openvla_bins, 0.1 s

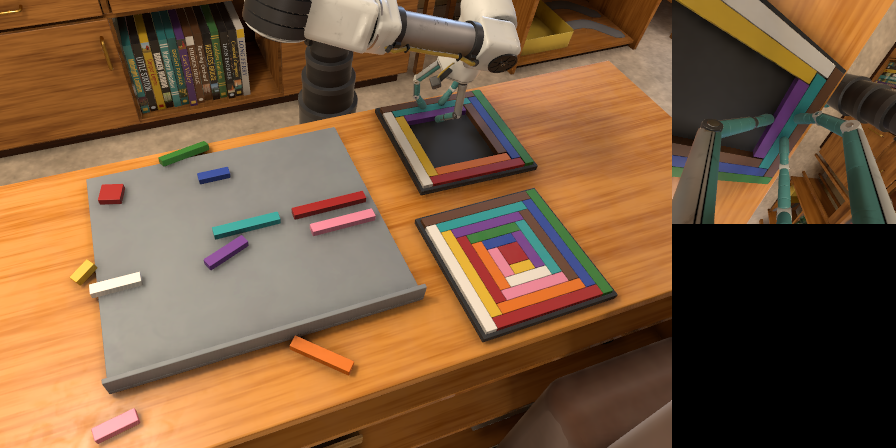R 212 -249 1169, -13 34 93, -27 -91 30, 34, tips 0 -24 200, 20 12 200, -20 12 199. Base. Camera 776, 4 -63 -78

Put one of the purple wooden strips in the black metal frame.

128 129 127 128 128 128 52 128 127 128 129 129 129 126 129 128 128 128 128
